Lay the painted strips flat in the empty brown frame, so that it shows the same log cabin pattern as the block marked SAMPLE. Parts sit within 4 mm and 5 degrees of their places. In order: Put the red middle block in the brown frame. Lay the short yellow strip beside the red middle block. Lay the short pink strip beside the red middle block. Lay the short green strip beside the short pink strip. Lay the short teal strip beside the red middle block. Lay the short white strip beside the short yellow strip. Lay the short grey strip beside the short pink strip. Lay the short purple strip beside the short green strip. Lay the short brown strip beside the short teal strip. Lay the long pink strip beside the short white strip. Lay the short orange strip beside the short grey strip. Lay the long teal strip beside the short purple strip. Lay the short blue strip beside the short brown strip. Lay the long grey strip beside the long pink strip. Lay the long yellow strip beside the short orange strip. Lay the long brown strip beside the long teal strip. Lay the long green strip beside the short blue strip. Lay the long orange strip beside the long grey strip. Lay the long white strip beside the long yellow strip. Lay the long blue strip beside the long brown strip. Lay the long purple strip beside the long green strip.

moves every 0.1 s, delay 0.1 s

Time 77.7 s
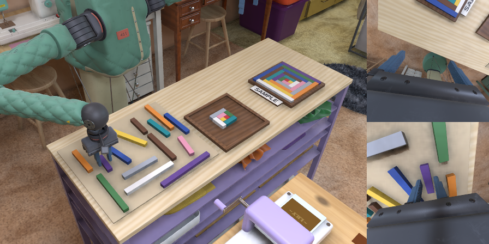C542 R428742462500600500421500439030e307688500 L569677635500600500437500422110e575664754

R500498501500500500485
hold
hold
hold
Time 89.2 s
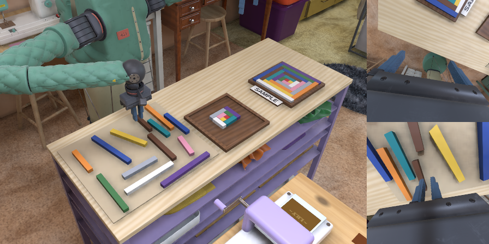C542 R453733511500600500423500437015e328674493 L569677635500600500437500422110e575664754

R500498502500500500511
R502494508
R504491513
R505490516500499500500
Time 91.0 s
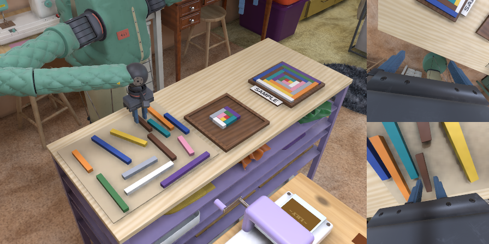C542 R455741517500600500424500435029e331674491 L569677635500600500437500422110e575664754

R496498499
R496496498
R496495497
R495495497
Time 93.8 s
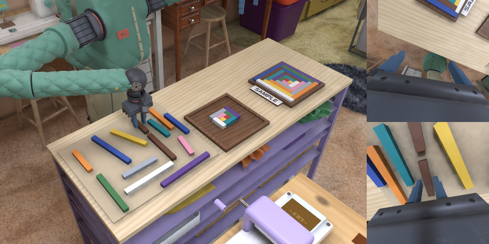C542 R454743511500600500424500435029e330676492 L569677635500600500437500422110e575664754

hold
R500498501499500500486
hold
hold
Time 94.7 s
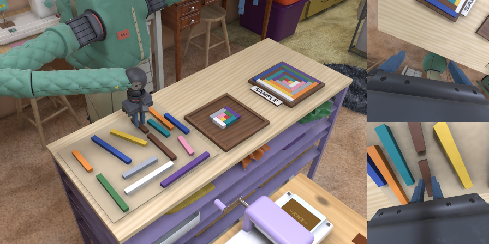C542 R454741511500600500424500435019e330675492 L569677635500600500437500422110e575664754

R500479501
R500487501
hold
R499498501
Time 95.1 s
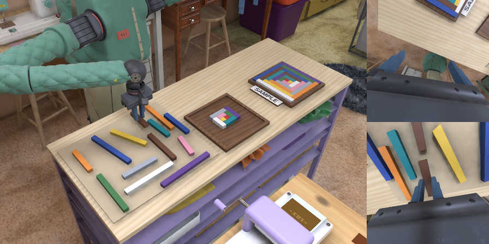C542 R454734512500600500424500435019e329673492 L569677635500600500437500422110e575664754

hold
hold
hold
R508497501500498500500
R519494501500495500500
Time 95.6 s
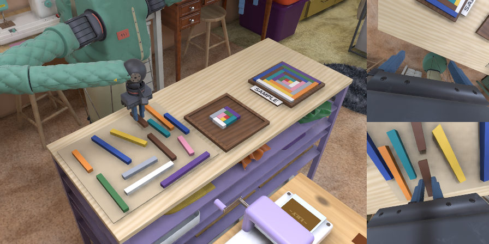C542 R454733512500600500424500434019e329673492 L569677635500600500437500422110e575664754

R534491501500489500500
R546490502500482499500e551478490
R551491502500476499500e556478491
R551492502500473500500e558481493
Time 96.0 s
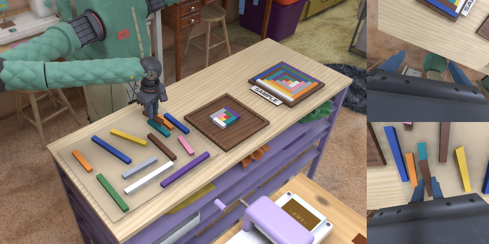C542 R471730512500600500440500420019e344667489 L569677635500600500437500422110e575664754

R549495502500473500500e556489494
R548497501500472499500e554492496
R545499501500473499500e551494498
R544498501499472499500
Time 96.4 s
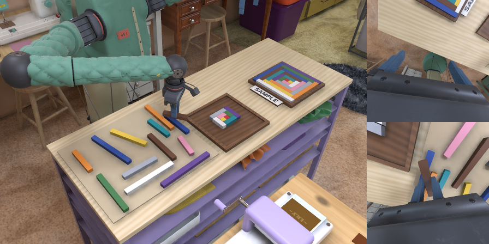C542 R489729512499600500472500404019e366660488 L569677635500600500437500422110e575664754

R544498501499472499500
R544499501500473499500
R545499501500473499500e551501504
R548499501500472500500
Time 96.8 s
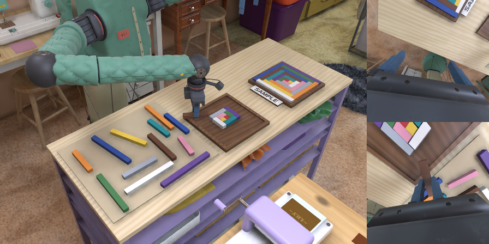C542 R512729513500600500519500402019e386659488 L569677635500600500437500422110e575664754

R550497501499473499500
R549499501500475499500
R545499500500479499500e550507510
R539500500499484499500e544505511
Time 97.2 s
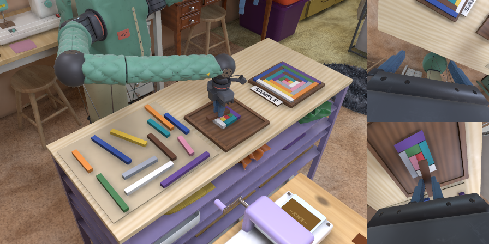C542 R534729514499600501555501417019e407661491 L569677635500600500437500422110e575664754

R532504500499491499500e538507510
R523510500500497500500
R514515500
R507518500500500499500
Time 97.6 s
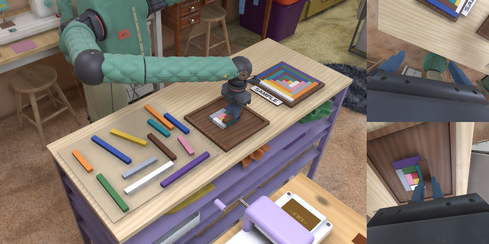C542 R547733514499600500565501424019e421662495 L569677635500600500437500422110e575664754

R501516501
R497512502
R497507502
R497504502
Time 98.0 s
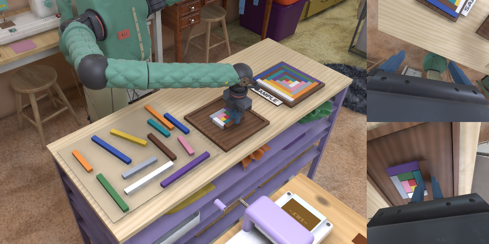C542 R548739515500600500565500424019e423666495 L569677635500600500437500422110e575664754

R498501501
R498500501500500500511
hold
hold
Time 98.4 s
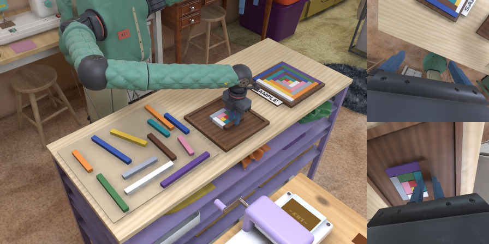C542 R548741515500600500565500424030e423667495 L569677635500600500437500422110e575664754

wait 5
R498499499
hold
hold
hold
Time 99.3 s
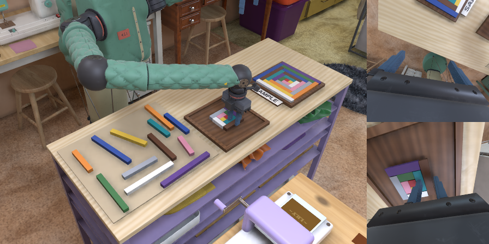C542 R547741515500600500565500424030e423667495 L569677635500600500437500422110e575664754

R498489500500502500500e505497503
R495480498500506500500e502492503
R489472494500515500500e495489501
R482471489500524500500e488488499
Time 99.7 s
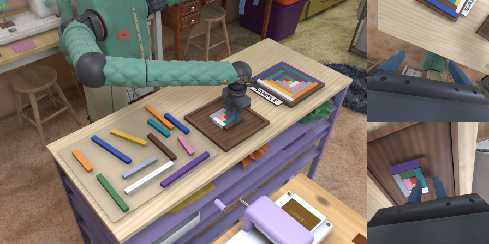C542 R546735514500600500559500419030e422664495 L569677635500600500437500422110e575664754

R476479486500527500500e483491497
R473488484500528500500e480496495
R473495484500528500500e481499495
R474498484500529500500e482500495
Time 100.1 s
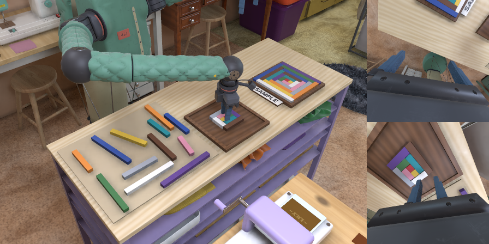C542 R538728509500600500528500404030e412659493 L569677635500600500437500422110e575663754

R475498485500529500500e483500496
R476497486500528500500e485499497
R474499485500528500500e483502496
R474499485500528500500e483500497
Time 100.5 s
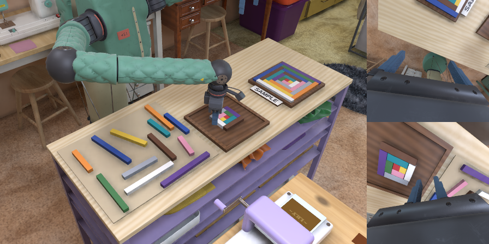C542 R526728502500600500479500402030e402657491 L569677635500600500437500422110e575664754

R474499484500528500500
R475498485500528500500
R473499484500529500500
R472499483500528500500e481501498
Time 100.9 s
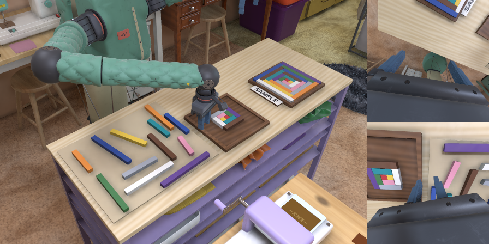C542 R516728495500600500440500420030e391656490 L569677635500600500437500422110e575664754

R469500481501528500500e478501498
R468501481500525500500e477503498
R474504485500516500500e483506498
R483506491500507500500
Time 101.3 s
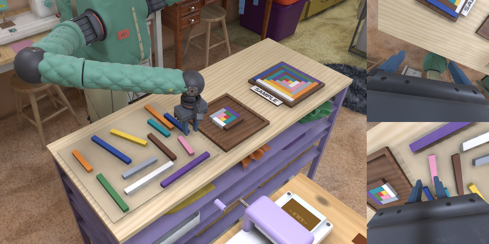C542 R504728487500600500416500446030e378656489 L569677635500600500437500422110e575664754

R492503496
R497500499
hold
hold
hold
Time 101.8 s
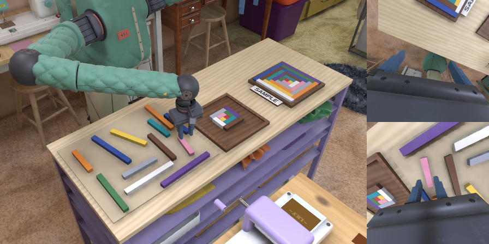C542 R500731484500600500412500452030e374658488 L569677635500600500437500422110e575664754

hold
hold
R500498501
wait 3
R499509501
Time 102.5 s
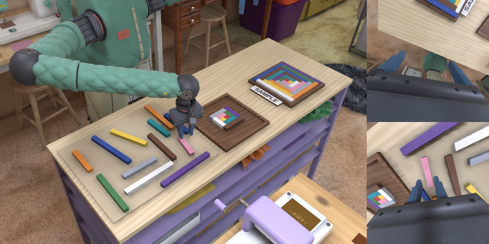C542 R500730484500600500412500452030e374658488 L569677635500600500437500422110e575664754

R499520501
R499523500
R499518500e510507498
R499513501
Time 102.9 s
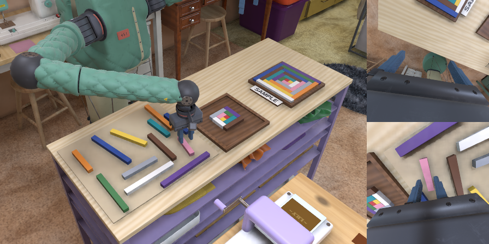C542 R500737484500600500412500452030e375661487 L569677635500600500437500422110e575664754

R499508501
R499505500
hold
hold
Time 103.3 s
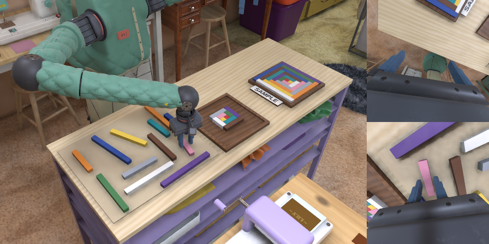C542 R500742484500600500412500452030e375662487 L569677635500600500437500422110e575664754

R499499501500500500485
hold
hold
hold
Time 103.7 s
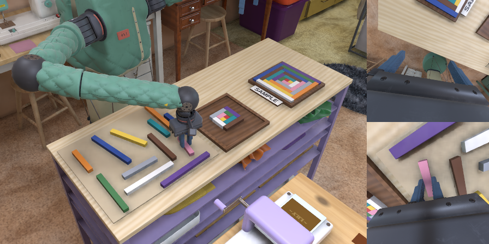C542 R500743484500600500412500452019e375662487 L569677635500600500437500422110e575664754

R500497500
R500490501
R499482501
R499477501
R499479501e506493502
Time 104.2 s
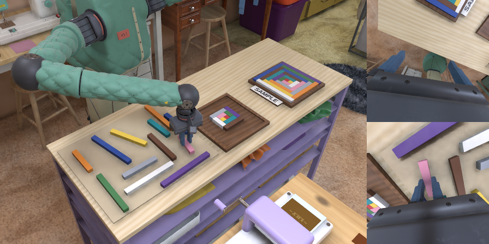C542 R500740484500600500412500452019e375661487 L569677635500600500437500422110e575664754

R499486500
R499494500
hold
hold
